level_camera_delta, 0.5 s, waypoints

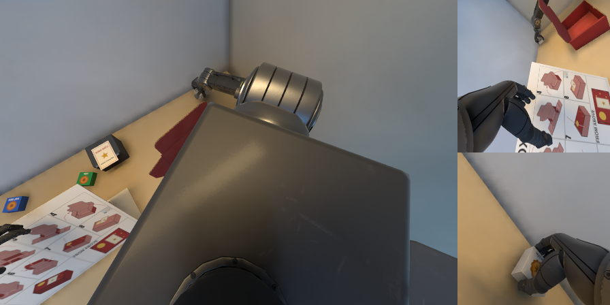R -154 676 623, 5 99 15, -71 -7 70, 53, tips 13 8 105, 18 73 105, 3 73 105, -10 73 103, -23 69 92. L -502 425 -74, -24 97 4, -17 0 -99, 67, tips 13 1 104, 18 -79 105, 3 -79 105, -11 -80 102, -23 -79 90. Base. Head -66 68. Camera 1487, 0 93 37, 100 0 0

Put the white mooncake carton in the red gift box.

R500292449500449501485t499522497i500488499m500492499r500497500l500500500 L501500500500500500501t500500500i500500500m500500500r500500500l500500500 B500500500 E500500
